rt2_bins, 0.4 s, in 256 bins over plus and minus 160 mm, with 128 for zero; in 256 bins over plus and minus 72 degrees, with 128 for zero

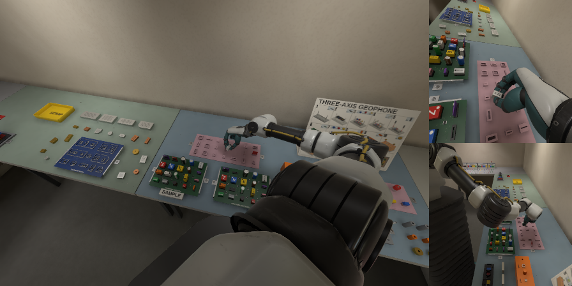R 375 -439 79, 0 34 -94, 100 9 3, 8, tips 15 33 124, 24 57 125, 6 57 126, -10 42 57, -22 42 51. Base. Head -41 52. Camera 48 -56 737, 47 -41 -79, -66 -75 0

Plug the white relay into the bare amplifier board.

0 126 149 133 129 128 100 255 128 128 128 128 128 128 128 128 128 127 129 127 128 128 128 128 128 128 128 128
